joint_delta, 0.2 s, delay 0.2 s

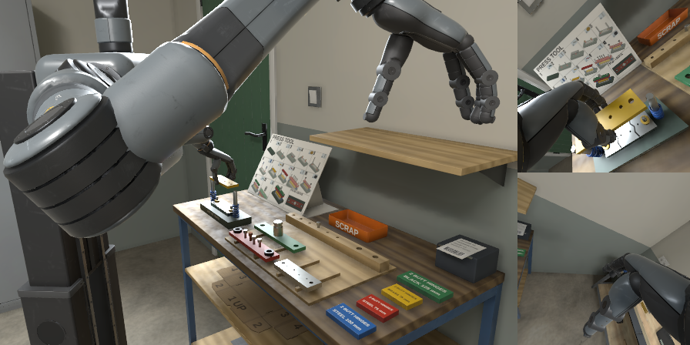R joints 45 72 -12 123 70 -98 48, 544 -266 528, 0 0 -100, 100 0 0, 96, tips 17 -13 122, 29 106 123, 6 107 125, -18 107 121. L joints -51 27 50 105 63 -52 -14, 112 703 152, 0 1 -100, -81 -59 0, 42, tips 17 -17 124, 26 -75 125, 6 -76 125, -15 -76 121. Torso joints 792. Base. Camera 390 -766 590, -9 96 -27, 100 9 -3

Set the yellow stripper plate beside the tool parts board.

R498501502499501501498500 L539493490562420452582485t503466490i498520495m500513496r500505499 B500500500
